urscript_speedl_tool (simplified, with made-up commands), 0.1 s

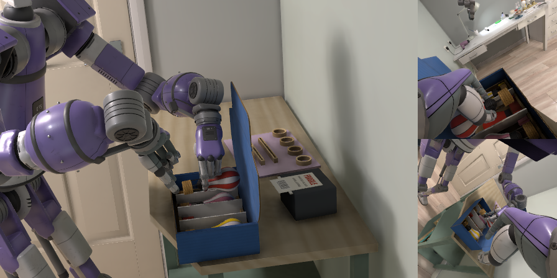R -120 545 1101, 41 91 6, -14 0 99, 18, tips 15 24 125, 15 70 126, 6 43 74, -10 40 66. L -72 686 1367, -10 99 -2, -13 1 99, 11, tips 16 -28 124, 15 -64 125, 7 -45 62, -10 -43 56. Base. Camera 815, -3 39 92, 100 9 0

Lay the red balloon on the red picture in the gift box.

right: speedl(in_tool([0.000, 0.000, 0.000, 0.00, 0.00, 0.00]), a=5)
right: rq_move(209)
right: set_thumb([0.000, 0.000, 0.000])
right: set_index([0.000, 0.000, 0.000])
right: set_middle([0.000, 0.000, 0.000])
right: set_ring([0.000, 0.000, 0.000])
left: speedl(in_tool([-0.017, -0.041, 0.088, 0.02, 0.03, 0.05]), a=5)
left: rq_move(255)
left: set_thumb([0.000, 0.000, 0.000])
left: set_index([0.000, 0.000, 0.000])
left: set_middle([0.000, 0.000, 0.000])
left: set_ring([0.000, 0.000, 0.000])
set_base([0.000, 0.000, 0.00])
